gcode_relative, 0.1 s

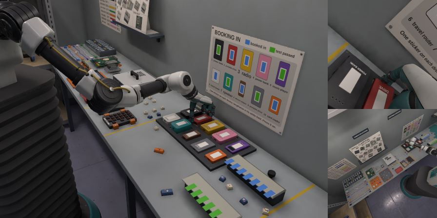R 454 -634 29, -4 -12 -99, 84 -54 3, 78, tips 15 1 125, 23 94 127, 6 94 126, -10 43 56, -22 42 51. Base. Camera -514 -957 634, 77 41 -49, 47 -88 1

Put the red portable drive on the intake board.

G91 G1 X0.4 Y-1.1 Z-0.3 A2.2 B-0.8 C0.1 S63.7
